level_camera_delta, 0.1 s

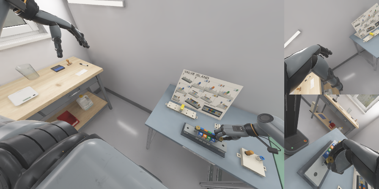R 490 612 199, 1 100 0, -93 1 36, 16, tips 15 31 122, 25 65 124, 6 62 123, -13 40 62. L -295 167 420, 0 100 0, -51 0 -86, 96, tips 17 13 122, 29 -106 123, 6 -107 125, -18 -107 121. Base. Camera 719, 0 73 68, 100 0 0

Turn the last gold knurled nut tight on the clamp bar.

R499499498501553500487t501503499i500498499m500499499r500500502 L499500500 B500500500
